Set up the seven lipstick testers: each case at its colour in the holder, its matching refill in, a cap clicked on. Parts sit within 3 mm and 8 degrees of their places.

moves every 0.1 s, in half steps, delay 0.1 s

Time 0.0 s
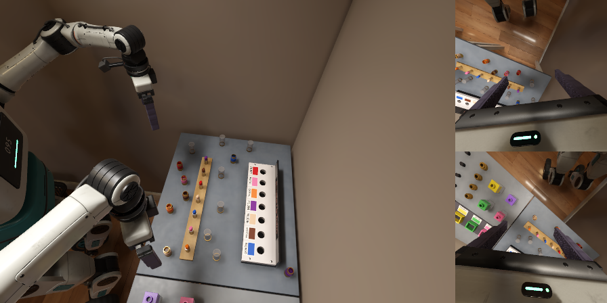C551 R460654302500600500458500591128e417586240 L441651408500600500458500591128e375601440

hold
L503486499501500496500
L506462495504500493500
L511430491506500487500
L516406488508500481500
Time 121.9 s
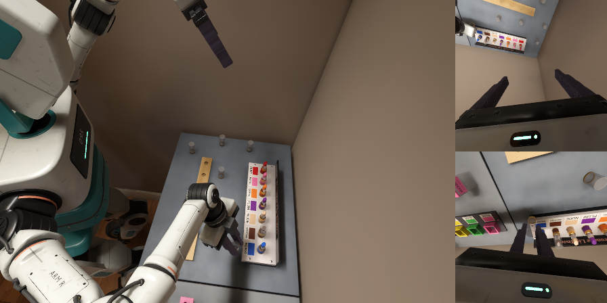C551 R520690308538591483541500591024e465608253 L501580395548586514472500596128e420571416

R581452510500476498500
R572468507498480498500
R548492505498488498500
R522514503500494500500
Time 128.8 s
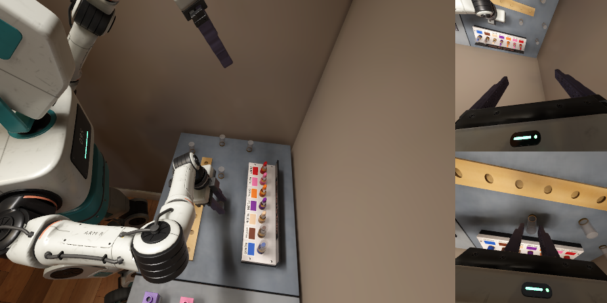C551 R507706349542591496509500600038e477612283 L501580395548586514472500596128e420571416

R500506500
hold
R500500500500500500462
hold
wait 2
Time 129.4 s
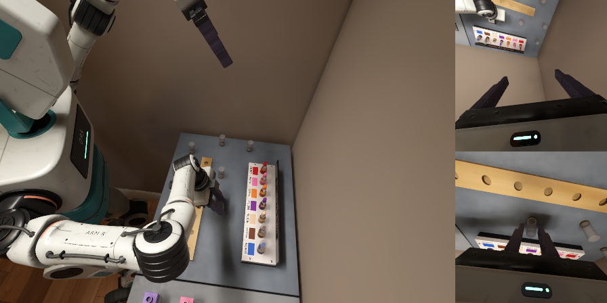C551 R506708349542591496509500600038e478614284 L501580395548586514472500596128e420571416

hold
hold
R502498498
R509486497
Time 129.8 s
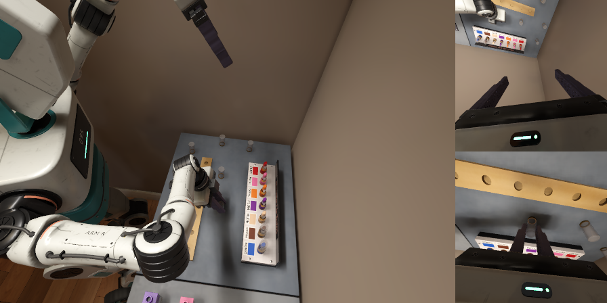C551 R507708349542591496509500600025e478614284 L501580395548586514472500596128e420571416

R519468495
R541450486
R562438479
R575434475
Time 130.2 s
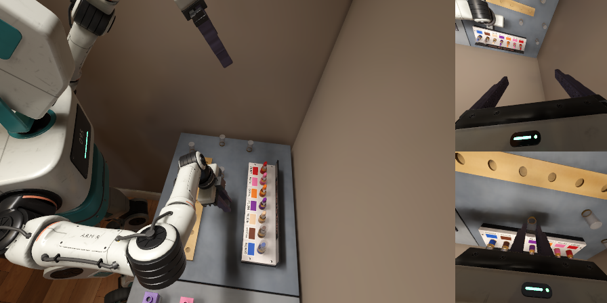C551 R513700346542591496509500600025e477611281 L501580395548586514472500596128e420571416

R579432473
R579432471
R579438471
R579450473e498490502
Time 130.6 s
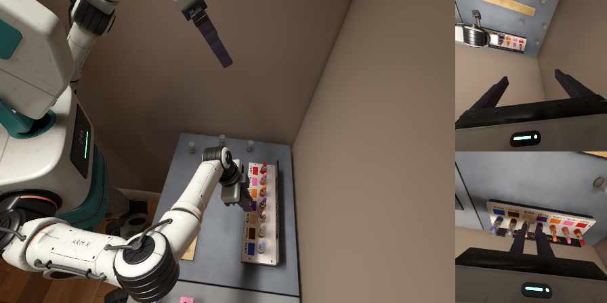C551 R530685340541591496509500600025e474607276 L501580395548586514472500596128e420571416

R570464476e501494508
R545490485e503502507
R521512493
R509514497
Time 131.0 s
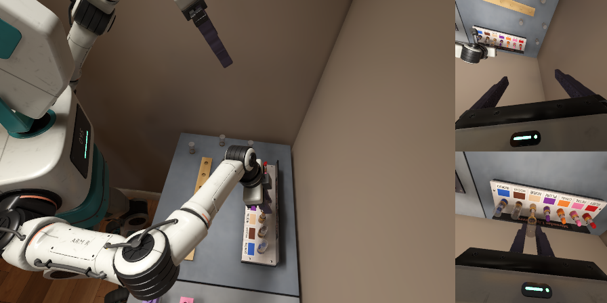C551 R543680336542591496509500600025e474606276 L501580395548586514472500596128e420571416

hold
hold
R498500500
R500502500
R500512502
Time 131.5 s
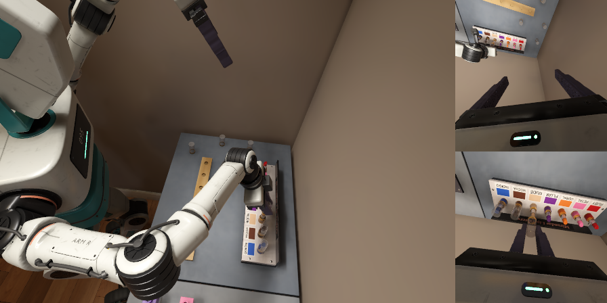C551 R543681336542591496509500600025e475607276 L501580395548586514472500596128e420571416

R500524502
R500538502
R500544502
R500538500
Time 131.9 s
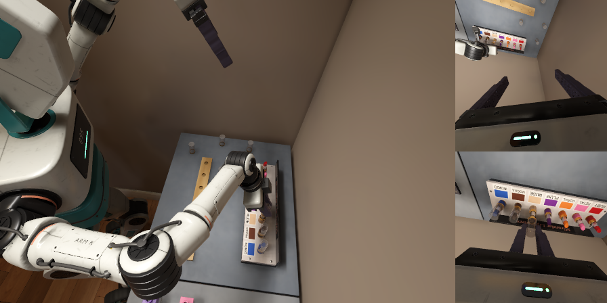C551 R543686336542591496509500600025e475609277 L501580395548586514472500596128e420571416

R500530500
R500528500
R500530500
R500536500
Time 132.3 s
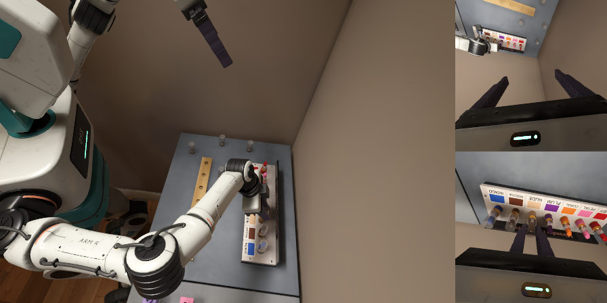C551 R543692336542591496509500600025e476612278 L500580395548586514472500596128e420571416

R502538498
R498532498
R498534498
R498526498
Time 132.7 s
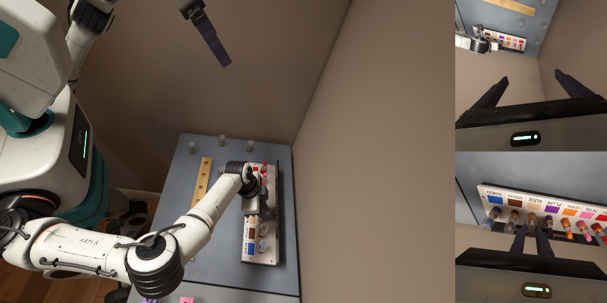C551 R544695337543590496509500600025e477613278 L500580395549586514472500596128e420570416

R498512498
R498500500
R498492500
R498490500
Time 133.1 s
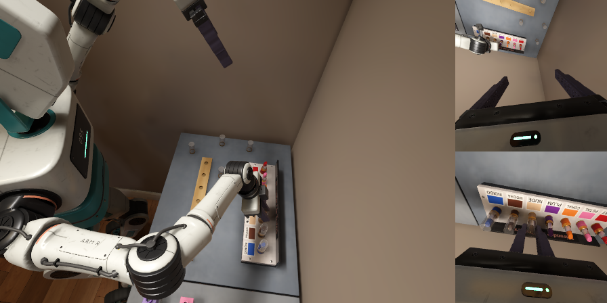C551 R544695336543590496509500600025e477613278 L501580395548587514472500596128e420571416

hold
hold
hold
hold
hold
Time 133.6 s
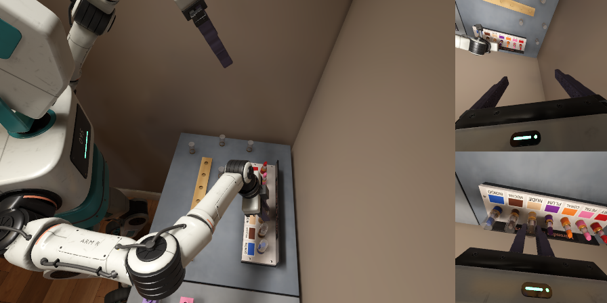C551 R543694336542591496509500600025e476613277 L501580395548586514472500596128e420571416

R500504500
R500510500500500500514
hold
hold
R500502500
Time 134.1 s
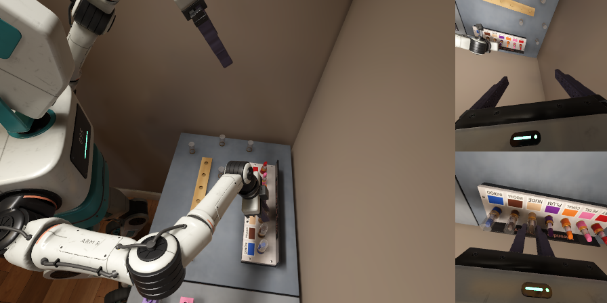C551 R543695336542590496509500600027e477613278 L501580395548586514472500596128e420571416

R500498500
R500482500
R500460500500498500500
R498432502500492500500
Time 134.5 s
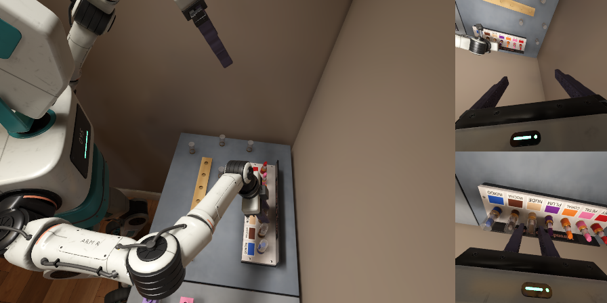C551 R543694336542590496509500600039e476613277 L501580395548587514472500596128e420571416

R495412507500486502500e485458490
R482410524500480502500
R468424540500478500500
R453466558500478500500
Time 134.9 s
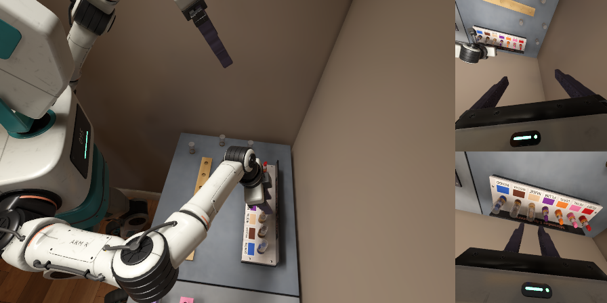C551 R542676339542591501499500600039e474605275 L501580395548587514472500596128e420571416

R441506572500478500500
R435526581500478500500
R433528581500478500500
R432528579500478500500
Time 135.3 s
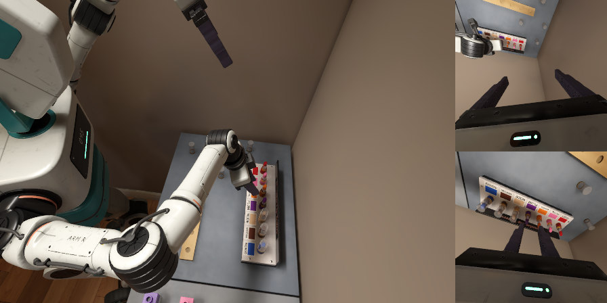C551 R529674354542591508482500598039e474603279 L501580395548587514472500596128e420571416

R432526579500478500500e505498545
R433526579500478500500e505498549
R435526579500476502500e504504551
R433526579502476502500
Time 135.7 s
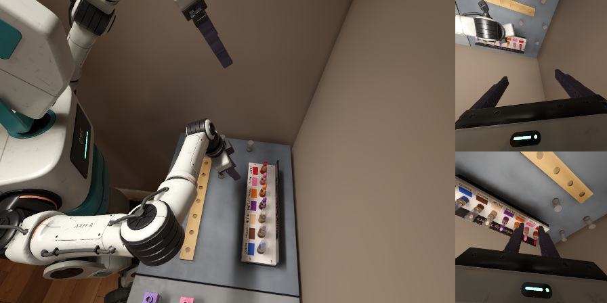C551 R515680371540590514466501594039e475603289 L501580395548587514472500596128e420571416

R433526579502478500500
R433526579500478500500
R433526579500478500500
R433526579500478500500
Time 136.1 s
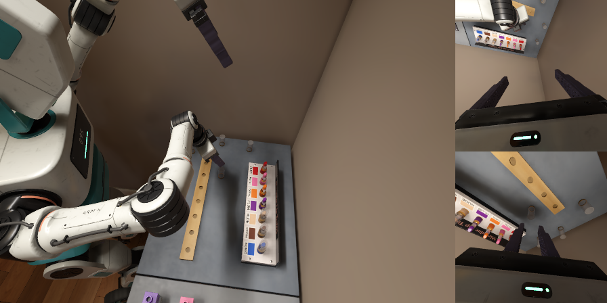C551 R500686388537591521450500587039e476605302 L501580395548587514472500596128e420571416

R434526577502476500500
R432528577502476500500
R434528577500478500500
R441526572500480500500e480516564
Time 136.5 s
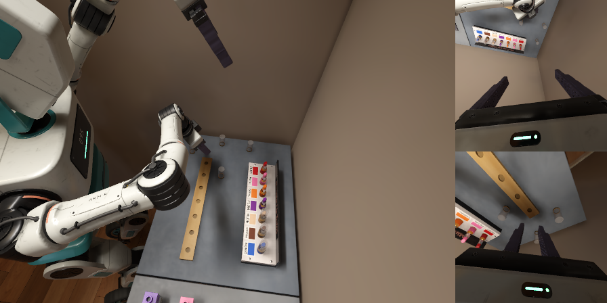C551 R485692406533591527436500577039e474609316 L501580395548586514472500596128e420571416

R449524559502482500500e482514552
R466522537502488500500
R483520520
R495512507
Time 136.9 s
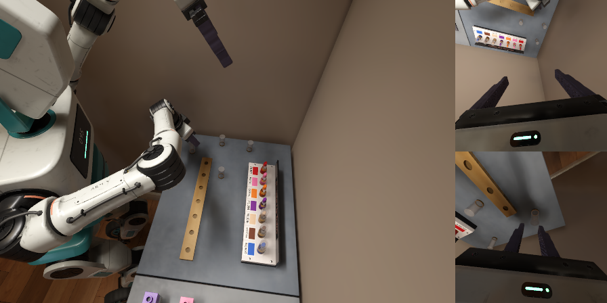C551 R474697418529591531427500568039e470612328 L500580395548586514472500596128e420571416

hold
hold
R500520500
R500542502
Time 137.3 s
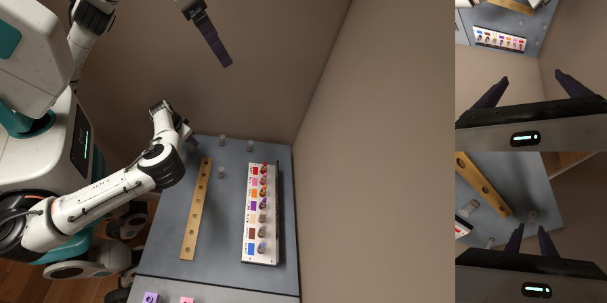C551 R473699419529591531427500568039e470613329 L501580395548586514472500596128e420571416

R500544502
R502534500500500500500
R500520500
hold
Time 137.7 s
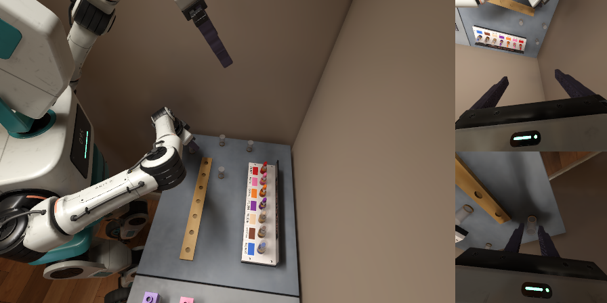C551 R473707420529591531427500568039e470618331 L501580395548587514472500596128e420571416

hold
R500500498500500500462
hold
R500498500
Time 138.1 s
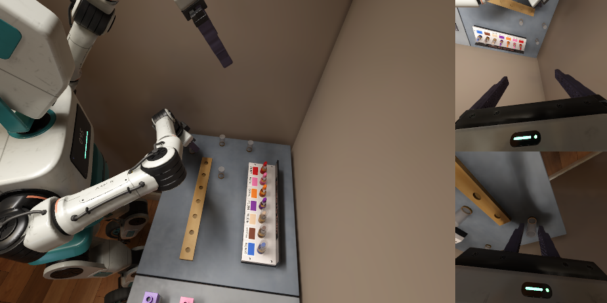C551 R473708419529591531427500568039e470619331 L501580395548586514472500596128e420571416

hold
hold
hold
R500498498
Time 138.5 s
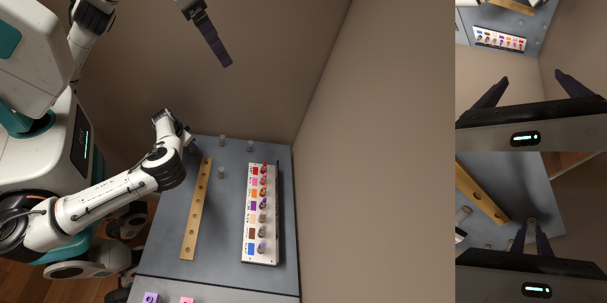C551 R473708420529591531427500568024e470619331 L501580395548586514472500596128e420571416

R507488495500502500500
R518474487500508500500
R541462468500516500500
R564458451500522500500
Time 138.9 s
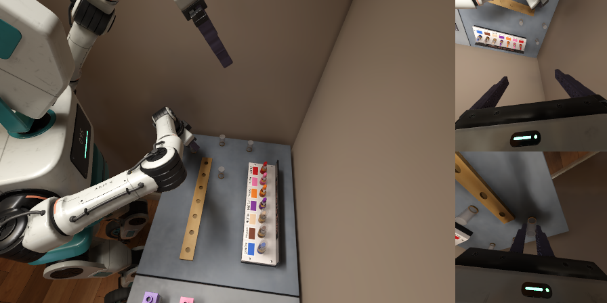C551 R476704417530591530429500571024e471617329 L501580395548586514472500596128e420571416

R576460441500524502500
R580464437500524500500
R582468438498524500500
R583470436498526500500
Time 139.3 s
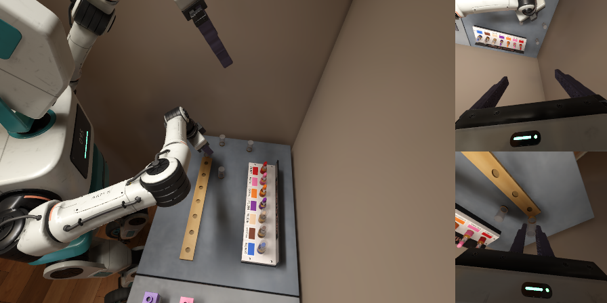C551 R493695404535591524443500582024e474612318 L501580395548586514472500596128e420571416

R583470436500526500500
R583470436500526500500
R583472436500526500500
R583472436498524500500
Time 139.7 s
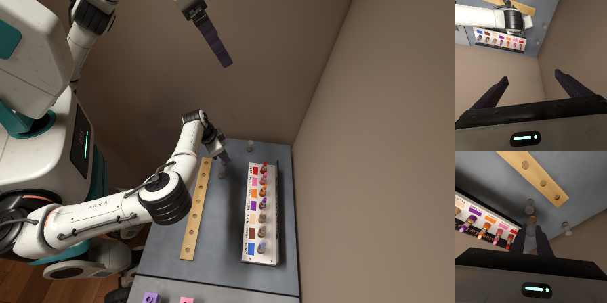C551 R511689390538591517461499592024e476609307 L501580395548586514472500596128e420571416

R583472436498524498500
R583472436500526498500
R583474436500526500500
R582476438500524500500e500496488
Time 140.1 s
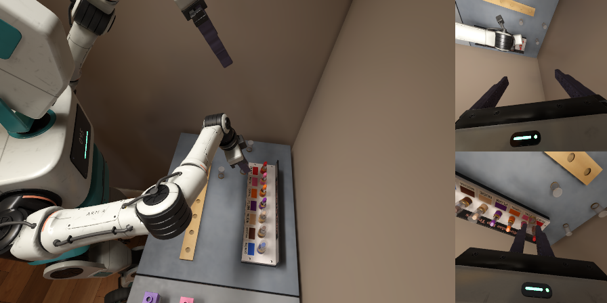C551 R527684377541591510476500597024e477608300 L501580395548586514472500596128e420571416

R576482441498522498500
R564486449500520498500
R544502466500514500500
R523512483
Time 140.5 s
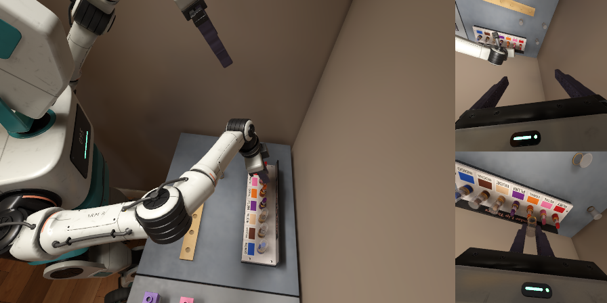C551 R545679364542591503495500600024e477609298 L501580395548586514472500596128e420571416

R507510493
hold
R500500500
hold
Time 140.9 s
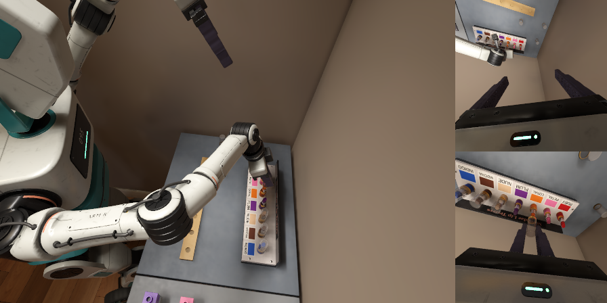C551 R546681362542591502496500600024e478610298 L501580395548586514472500596128e420571416

R500500502
hold
hold
R498500502
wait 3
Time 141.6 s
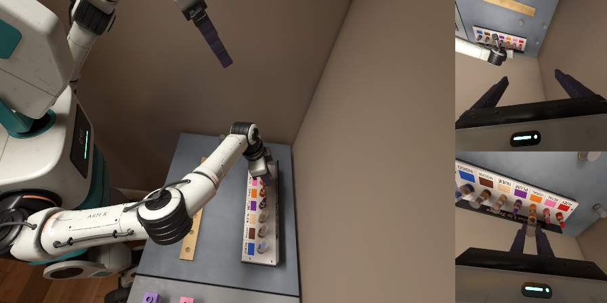C551 R546681362542591502495500600024e478610298 L501580395548586514472500596128e420571416

R502510500
R504522503
R502538502
R500544500
R500540498
